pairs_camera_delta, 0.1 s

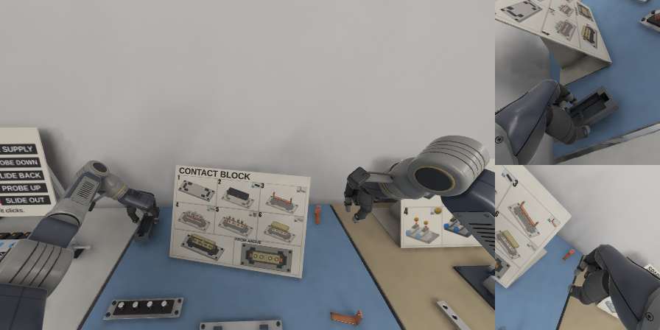R 266 120 470, 0 86 51, -3 -51 86, 9, tips 15 29 124, 15 64 126, 6 44 74, -10 40 66, -22 39 59. L -362 207 676, 0 86 52, -99 6 -10, 25, tips 15 -17 124, 14 -72 125, 6 -44 69, -10 -40 61, -21 -40 55. Base. Camera 574, 0 -86 -52

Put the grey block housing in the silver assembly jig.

R: position x=+0 y=+0 z=-1 rotation rx=+0.1 ry=+0.0 rz=+0.0 grip=+1 thumb thumb_x=+0 thumb_y=+0 thumb_z=+0 index index_x=-1 index_y=+1 index_z=+0 middle middle_x=+0 middle_y=+0 middle_z=-1 ring ring_x=+0 ring_y=+1 ring_z=+0 little little_x=+0 little_y=+0 little_z=+0 | L: position x=+1 y=-31 z=-44 rotation rx=-0.1 ry=+0.1 rz=-0.2 grip=-15 thumb thumb_x=+2 thumb_y=-29 thumb_z=-8 index index_x=+4 index_y=+28 index_z=-9 middle middle_x=+0 middle_y=+0 middle_z=-3 ring ring_x=+0 ring_y=+0 ring_z=-3 little little_x=+0 little_y=+0 little_z=-2
